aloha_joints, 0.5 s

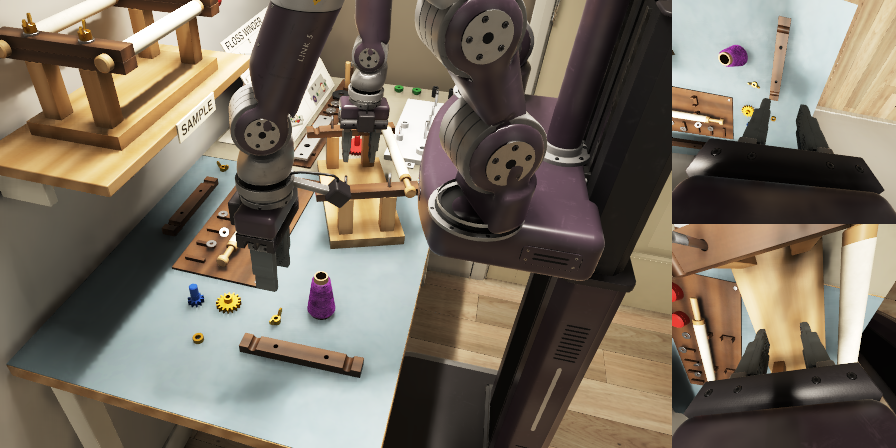R joints -9 18 29 132 1 -3 -103, 298 -152 110, 6 1 -100, -94 -34 -6, 45. L joints 26 21 -2 137 -1 24 -25, 312 316 201, -1 0 -100, 0 100 0, 38. Torso joints 732. Base. Camera 101 801 700, 19 -76 -63, -97 -26 1
[0.461, 0.361, -0.038, 2.397, -0.017, 0.423, -0.444, 0.40, -0.154, 0.313, 0.509, 2.309, 0.023, -0.049, -1.790, 0.48, 0.732, 0.000, 0.000, 0.000]

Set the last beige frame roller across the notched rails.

[0.461, 0.362, -0.038, 2.397, -0.016, 0.423, -0.444, 0.40, -0.207, 0.479, 0.636, 2.163, -0.356, -0.465, -1.209, 0.48, 0.732, 0.000, 0.000, 0.000]
